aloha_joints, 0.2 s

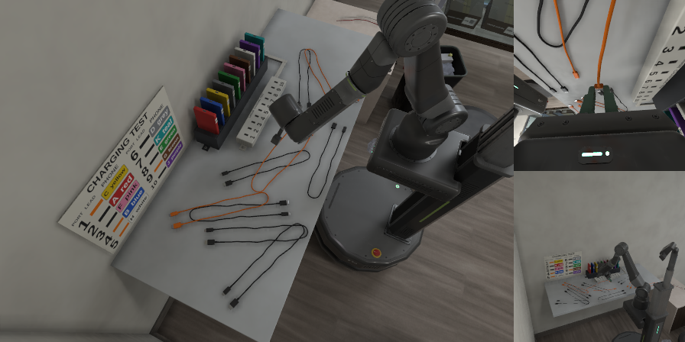R joints -39 43 98 -27 64 -33, 458 131 84, -1 -53 -85, 100 -2 0, 15. Torso joints 485. Base. Camera 289 785 991, 20 -41 -89, -90 -44 0
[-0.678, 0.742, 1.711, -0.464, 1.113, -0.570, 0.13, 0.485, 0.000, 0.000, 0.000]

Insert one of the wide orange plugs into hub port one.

[-0.612, 0.653, 1.666, -0.212, 0.966, -0.839, 0.00, 0.485, 0.000, 0.000, 0.000]
